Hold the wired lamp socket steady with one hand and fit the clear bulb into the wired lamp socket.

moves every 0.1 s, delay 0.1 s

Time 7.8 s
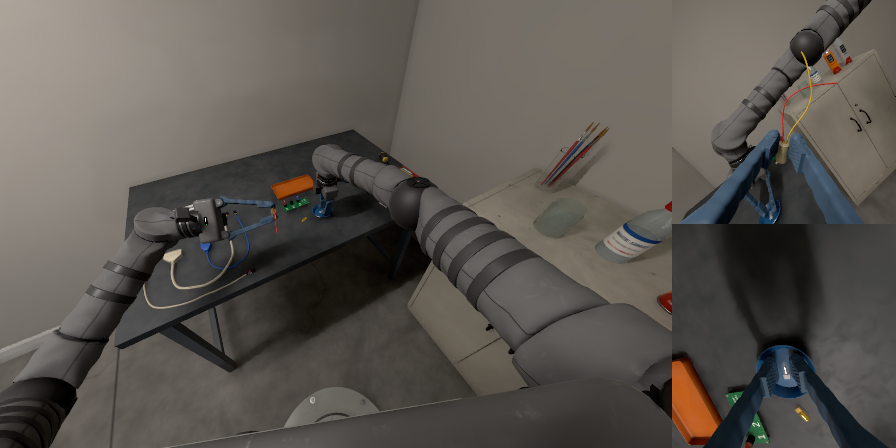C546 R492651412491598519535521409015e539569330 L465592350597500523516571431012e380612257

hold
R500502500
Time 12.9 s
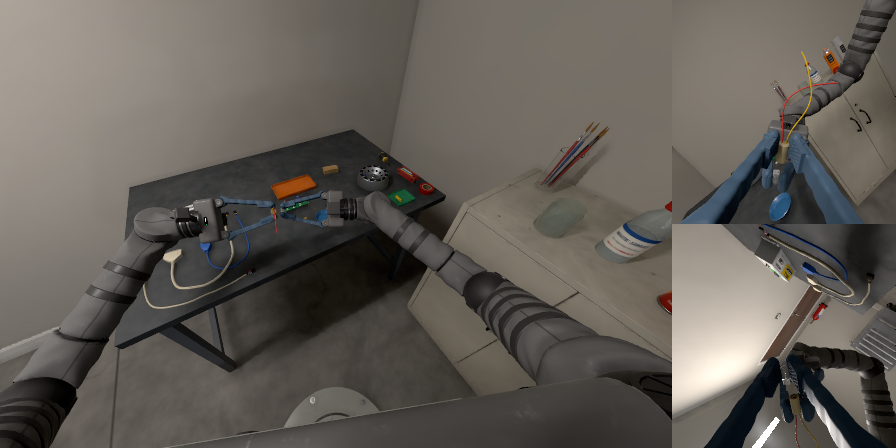C546 R463603362400492495498568427008e583616303 L465592350597500523516571431012e380612257

R493493491
hold
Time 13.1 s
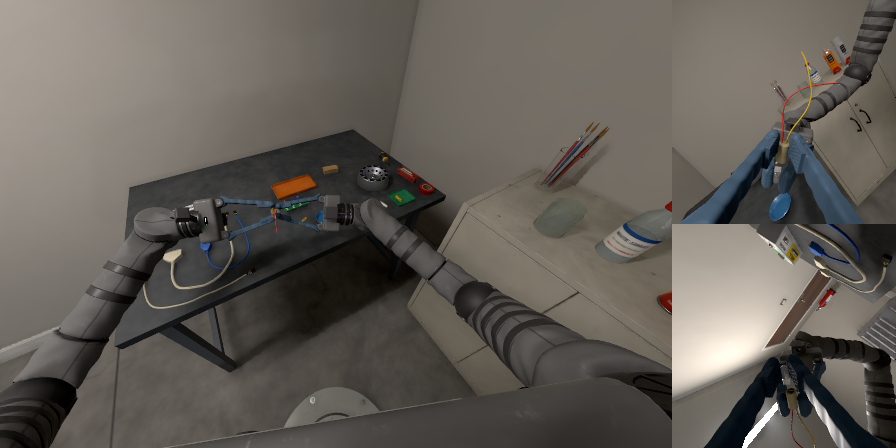C546 R461602360401486494495568427008e580618301 L465592350597500523516571431012e380612257

hold
hold
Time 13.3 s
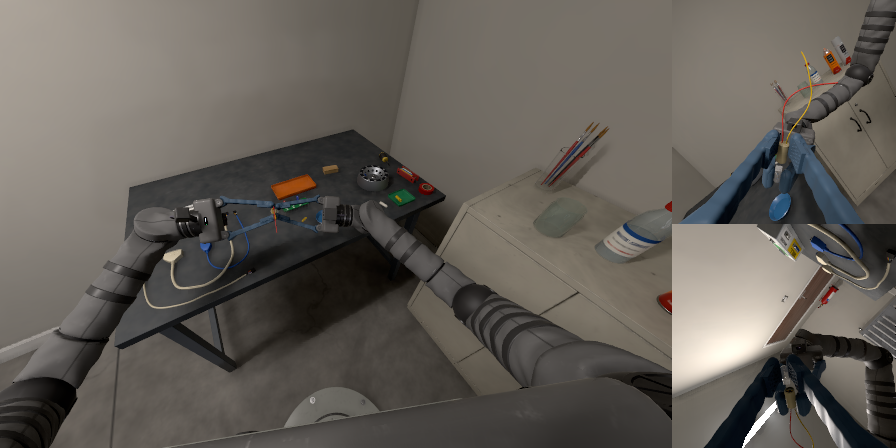C547 R459603361401485494494568427008e578620302 L463594352597500523516571431012e378614259

hold
R499498497
R499496495499499501500
R499495494
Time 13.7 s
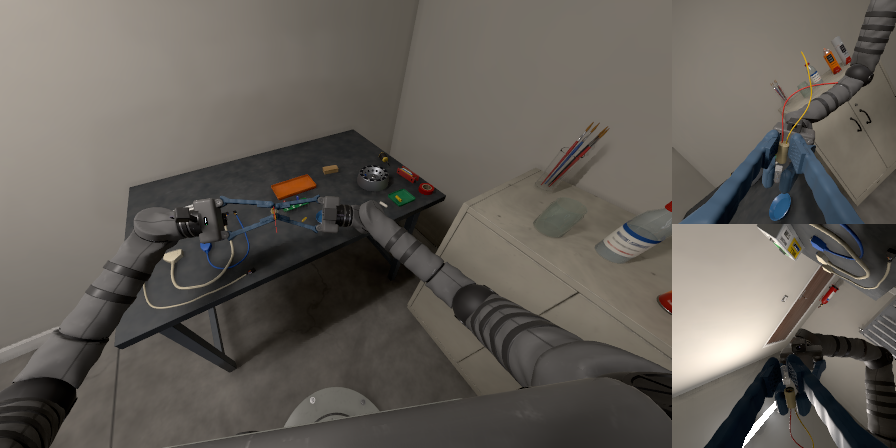C546 R461601359401485494494568427008e580619300 L465592350597500523516571431012e380612257

R500496495
R501496496
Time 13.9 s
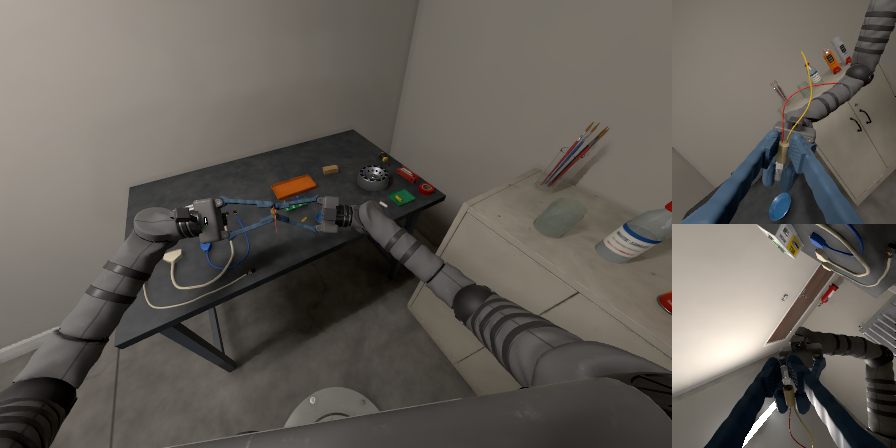C546 R461600358401484493494568427008e580619300 L465592350597500523516571431012e380612257

R501497496
R501497497 L500501501
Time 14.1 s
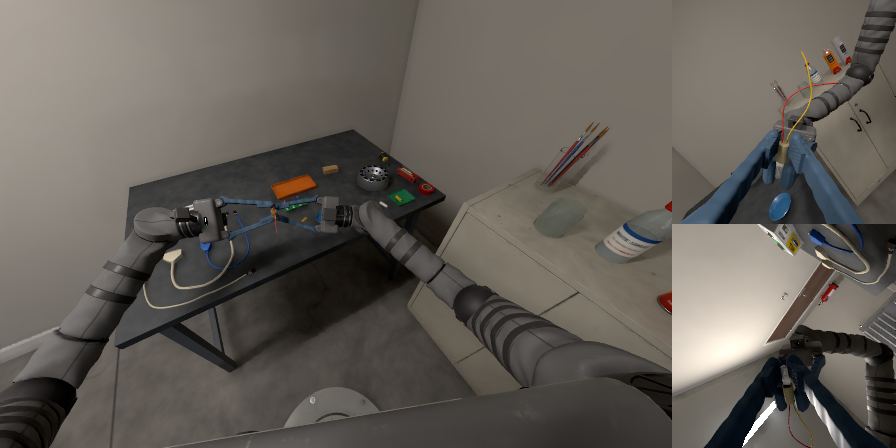C546 R461600358401484493494568427008e581619300 L465592350597500523516571431012e380612257

R501497497
hold
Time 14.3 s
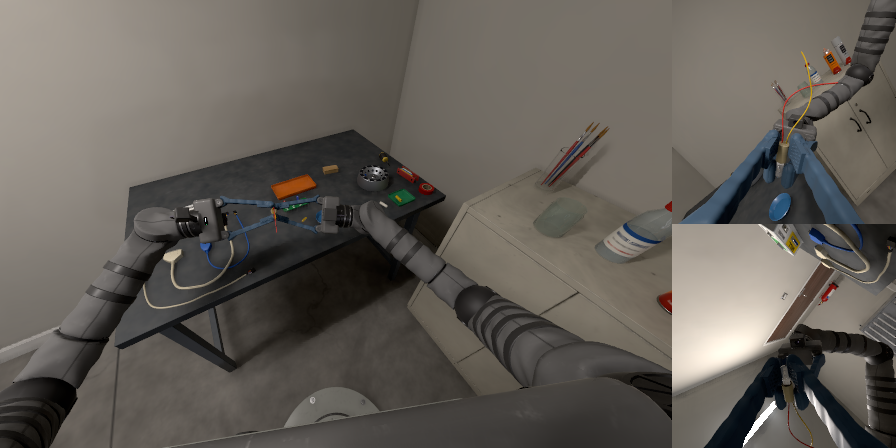C546 R461600357401484493494568427008e581619300 L465592350597500523516571431012e380612257

R500498498
hold
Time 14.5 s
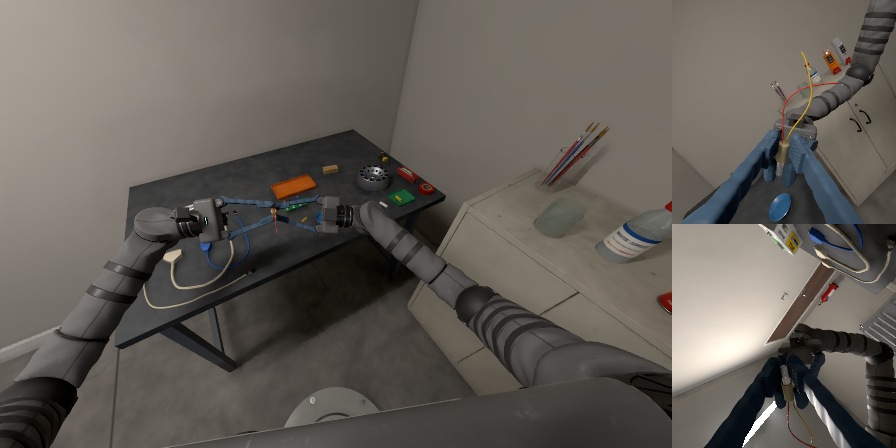C546 R461599357401484494494568427008e581619300 L465592350597500522516571431012e380612257

hold
R500498498
R500497498 L499502502
R500497497
L499503502
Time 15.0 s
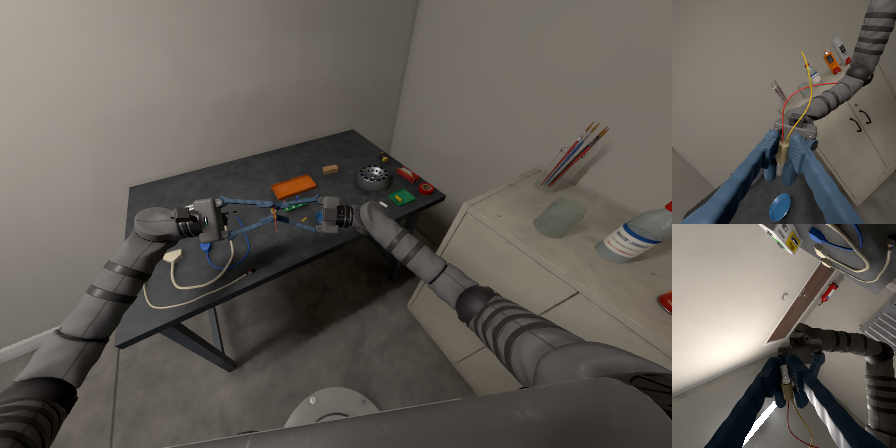C546 R461599357401484494494568427008e582619300 L465592350597500522516571431012e380612257

hold
hold
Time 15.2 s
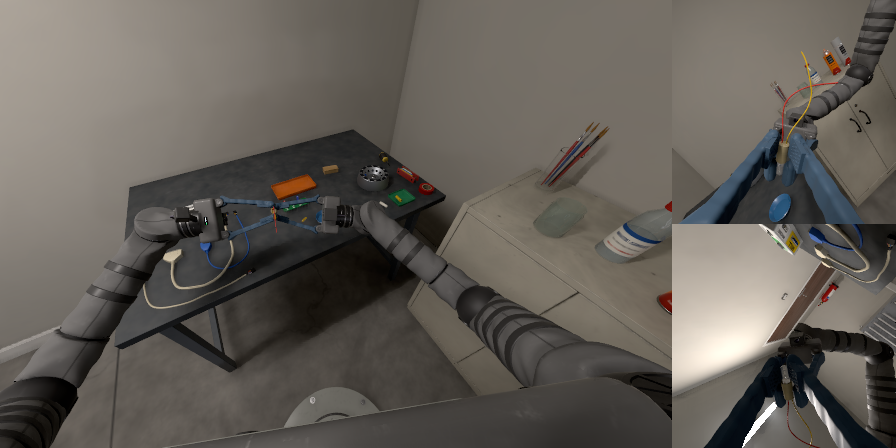C546 R461599357401485494494568427008e582619300 L465592350598500522516571431012e381612257

R500499499 L499502502
R500499500 L500501501
hold
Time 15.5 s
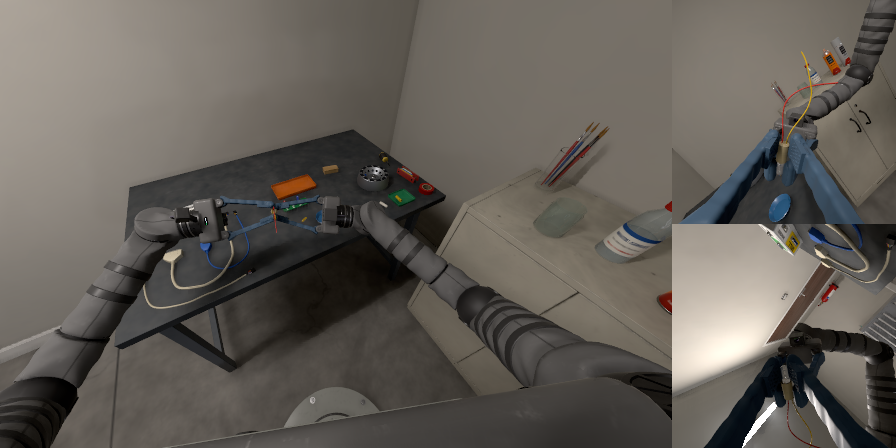C546 R461599357401484494494568427008e582619300 L465592350598500522516571431012e381612257

hold
hold
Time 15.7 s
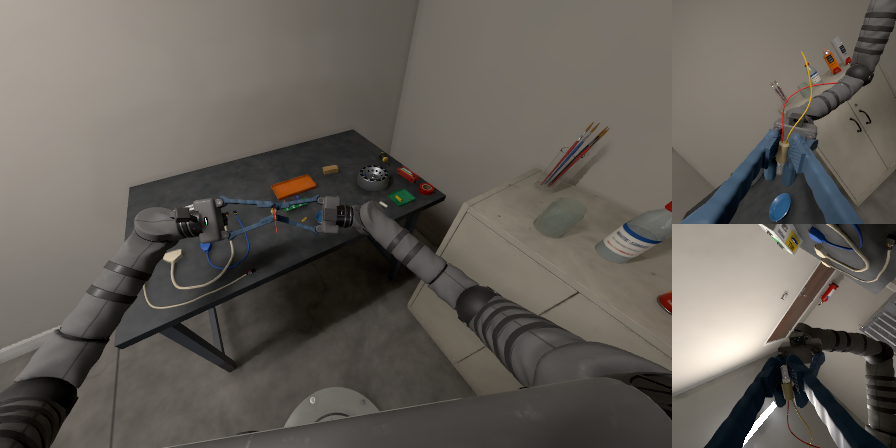C546 R461599357401484493494568427008e582619300 L465592350597500523516571431012e380612257

R499500500500500500510
R499500500500500500509
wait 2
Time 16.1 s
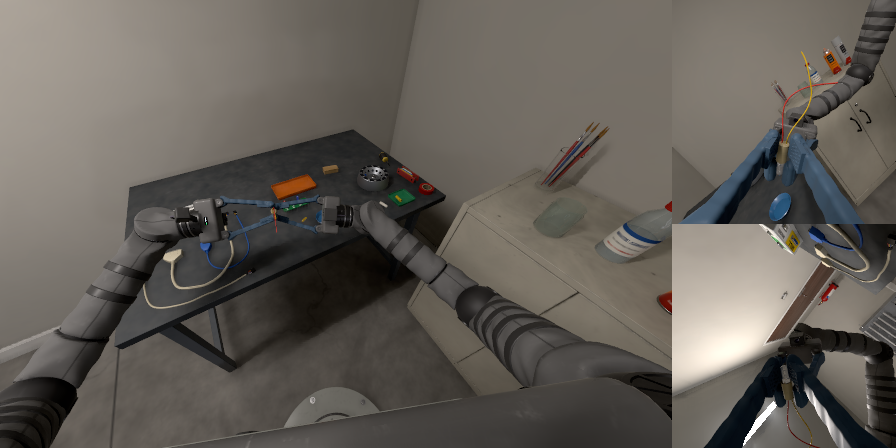C546 R461599357401484493494568427008e581619300 L465592350597500523516571431012e380612257

hold
hold
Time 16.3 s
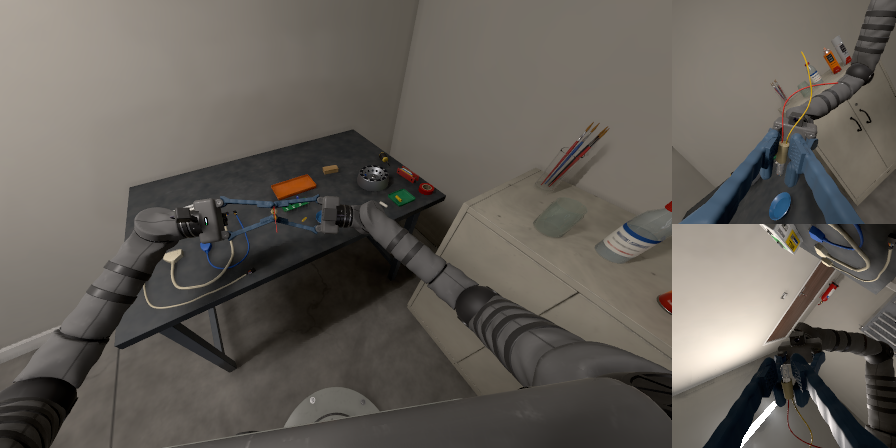C546 R461599357401484493494568427017e581619300 L465592350597500523516571431012e380612257

R500502502
R497506505
R496507506
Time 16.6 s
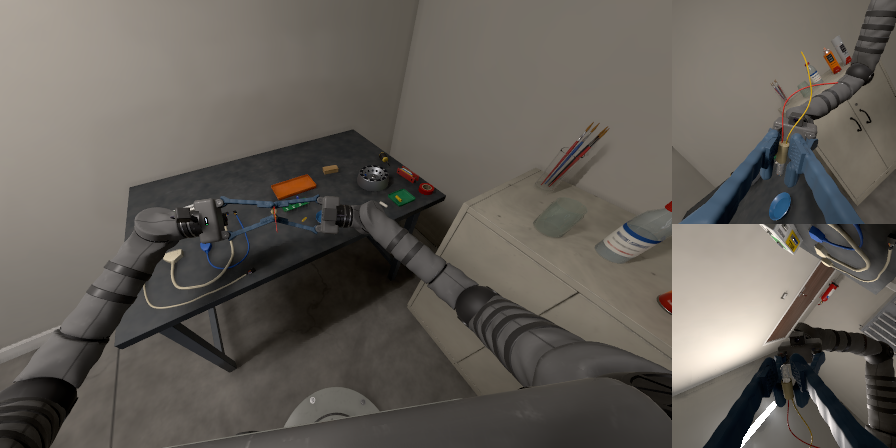C546 R461599357401484493494568427017e581619300 L465592350597500523516571431012e380612257

hold
hold
